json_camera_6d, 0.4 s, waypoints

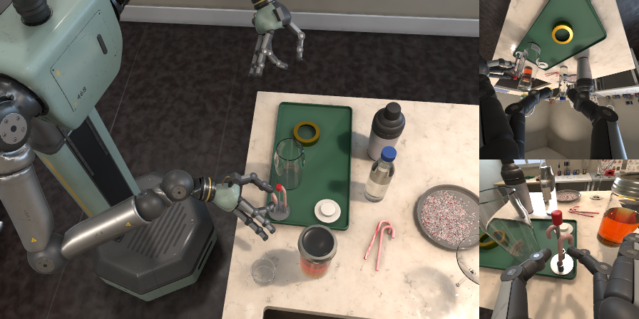R 72 95 1191, 94 14 30, 4 85 -52, 24, tips 0 -21 144, 23 100 132, 0 21 146, -23 100 132. L 129 -255 1203, 43 86 29, 84 -50 23, 25, tips 0 23 145, 23 -103 129, 0 -20 146, -23 -102 129. Camera 1160, -7 -52 -85
{"right": {"position": [0.072, 0.095, 1.191], "rotation": [0.328, -0.505, -0.799, 0.040, 0.852, -0.522], "gripper": 0.024, "thumb": [0.000, -0.021, 0.144], "index": [0.023, 0.100, 0.132], "middle": [0.000, 0.021, 0.146], "ring": [-0.023, 0.100, 0.132]}, "left": {"position": [0.129, -0.255, 1.203], "rotation": [-0.338, -0.146, 0.930, 0.838, -0.497, 0.226], "gripper": 0.025, "thumb": [0.000, 0.023, 0.145], "index": [0.023, -0.103, 0.129], "middle": [0.000, -0.020, 0.146], "ring": [-0.023, -0.102, 0.129]}}

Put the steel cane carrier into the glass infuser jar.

{"right": {"position": [0.042, 0.090, 1.181], "rotation": [0.335, -0.565, -0.754, 0.074, 0.813, -0.577], "gripper": 0.025, "thumb": [0.000, -0.021, 0.144], "index": [0.023, 0.103, 0.128], "middle": [0.000, 0.020, 0.146], "ring": [-0.023, 0.103, 0.128]}, "left": {"position": [0.128, -0.251, 1.196], "rotation": [-0.060, -0.369, 0.928, 0.911, -0.400, -0.101], "gripper": 0.026, "thumb": [0.000, 0.023, 0.145], "index": [0.023, -0.103, 0.129], "middle": [0.000, -0.021, 0.146], "ring": [-0.023, -0.103, 0.129]}}
